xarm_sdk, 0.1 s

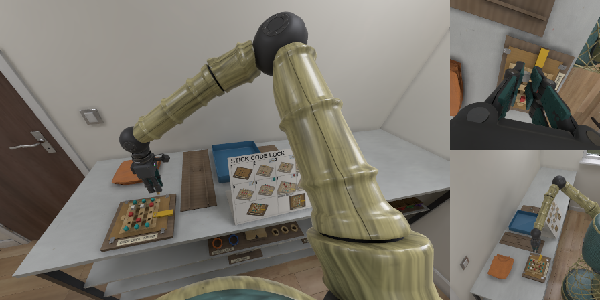R 610 147 1006, 0 0 -100, -100 8 0, 14. Base. Camera 134 -24 1501, 77 -21 -60, -27 -96 0
arm.set_servo_cartesian([609.6, 146.8, 1005.9, -180.0, -0.3, -94.7])
arm.set_gripper_position(109)
base.move(0.0, 0.0, 0.0)

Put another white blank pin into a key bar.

arm.set_servo_cartesian([598.6, 195.8, 992.6, -179.9, 0.1, -94.7])
arm.set_gripper_position(3)
